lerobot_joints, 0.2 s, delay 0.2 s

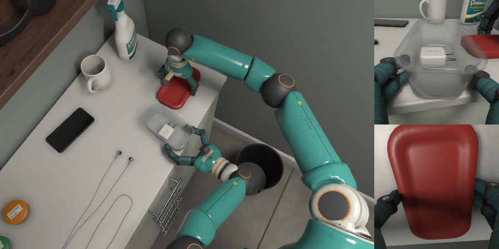R joints 81 67 -42 61 -103 98 -169, 600 -449 16, 0 -1 -100, 100 -4 0, 93, tips 0 -55 146, 12 55 147, -12 55 147. L joints 120 -13 -107 70 23 -87 -147, 501 -278 24, 96 -18 -22, -19 -98 0, 72, tips 0 47 146, 12 -43 147, -12 -41 147. Torso joints 413. Camera 319 23 962, 18 -35 -92, -87 -49 2
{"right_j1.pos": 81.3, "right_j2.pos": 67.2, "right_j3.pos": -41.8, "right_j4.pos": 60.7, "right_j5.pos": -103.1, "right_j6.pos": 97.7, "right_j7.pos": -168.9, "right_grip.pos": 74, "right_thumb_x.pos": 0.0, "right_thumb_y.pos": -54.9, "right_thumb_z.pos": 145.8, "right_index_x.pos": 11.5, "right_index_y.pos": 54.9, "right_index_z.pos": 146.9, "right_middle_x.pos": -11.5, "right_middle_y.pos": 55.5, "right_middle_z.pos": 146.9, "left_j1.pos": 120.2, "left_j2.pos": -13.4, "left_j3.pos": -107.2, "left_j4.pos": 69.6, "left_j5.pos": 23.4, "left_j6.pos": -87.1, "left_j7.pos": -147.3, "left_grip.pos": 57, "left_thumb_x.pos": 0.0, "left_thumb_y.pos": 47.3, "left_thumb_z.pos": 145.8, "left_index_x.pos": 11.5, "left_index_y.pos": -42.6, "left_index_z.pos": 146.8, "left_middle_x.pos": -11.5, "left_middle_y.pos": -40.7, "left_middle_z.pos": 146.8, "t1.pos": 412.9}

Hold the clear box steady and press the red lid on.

{"right_j1.pos": 83.5, "right_j2.pos": 67.5, "right_j3.pos": -41.6, "right_j4.pos": 60.2, "right_j5.pos": -103.1, "right_j6.pos": 100.4, "right_j7.pos": -162.6, "right_grip.pos": 61, "right_thumb_x.pos": 0.0, "right_thumb_y.pos": -29.0, "right_thumb_z.pos": 144.5, "right_index_x.pos": 11.5, "right_index_y.pos": 34.5, "right_index_z.pos": 146.6, "right_middle_x.pos": -11.5, "right_middle_y.pos": 34.3, "right_middle_z.pos": 146.9, "left_j1.pos": 120.2, "left_j2.pos": -13.4, "left_j3.pos": -107.2, "left_j4.pos": 69.6, "left_j5.pos": 23.4, "left_j6.pos": -87.2, "left_j7.pos": -147.3, "left_grip.pos": 45, "left_thumb_x.pos": 0.0, "left_thumb_y.pos": 34.6, "left_thumb_z.pos": 144.9, "left_index_x.pos": 11.5, "left_index_y.pos": -30.9, "left_index_z.pos": 145.9, "left_middle_x.pos": -11.5, "left_middle_y.pos": -29.5, "left_middle_z.pos": 145.8, "t1.pos": 412.9}
